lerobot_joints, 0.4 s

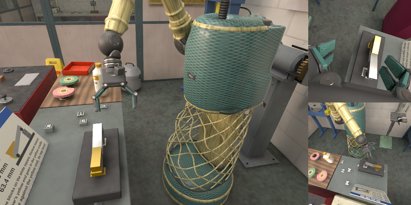R joints 150 -2 31 109 26 -22 112, 676 168 231, 17 51 -84, 95 -33 0, 112. Torso joints 585. Camera 835 693 598, -43 -73 -53, -87 50 2
{"j1.pos": 149.6, "j2.pos": -2.2, "j3.pos": 30.9, "j4.pos": 109.3, "j5.pos": 26.1, "j6.pos": -21.5, "j7.pos": 111.9, "grip.pos": 100, "t1.pos": 585.4}

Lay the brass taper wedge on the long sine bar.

{"done": true}
